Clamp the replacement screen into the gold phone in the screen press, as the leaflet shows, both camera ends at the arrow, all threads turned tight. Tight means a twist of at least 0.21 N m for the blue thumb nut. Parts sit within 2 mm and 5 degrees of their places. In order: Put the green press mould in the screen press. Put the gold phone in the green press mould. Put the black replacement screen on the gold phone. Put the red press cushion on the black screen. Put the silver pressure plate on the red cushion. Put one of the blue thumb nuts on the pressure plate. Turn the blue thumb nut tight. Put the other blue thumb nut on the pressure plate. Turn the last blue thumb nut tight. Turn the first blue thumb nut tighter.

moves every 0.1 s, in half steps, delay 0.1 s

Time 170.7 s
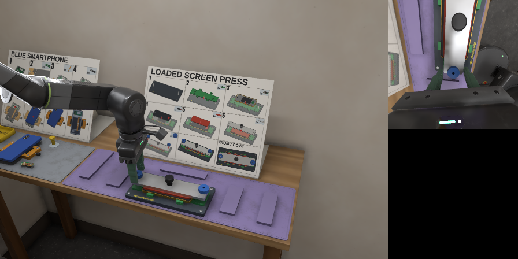C531 R454658444500600500497500400050e390551396

R509436489502484491500
R523430480506484481500
R532440472508480475500
R538456469508478473500
R536468471507478471500
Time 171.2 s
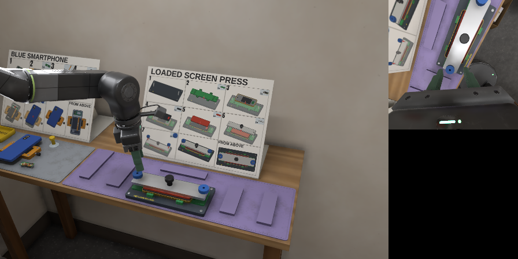C531 R460643439514599506519503402050e382548385

R536472471507478471500
R535474472508476473500
R535474472508476473500
R531476474507480474500
R528478477507482477500
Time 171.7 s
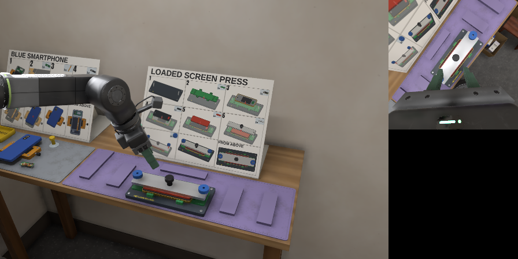C531 R470636432536591519541503409050e375546376

R523482483506486481500
R516486488503490487500
R509490492502492491500
R504494495
R503498497500498497500
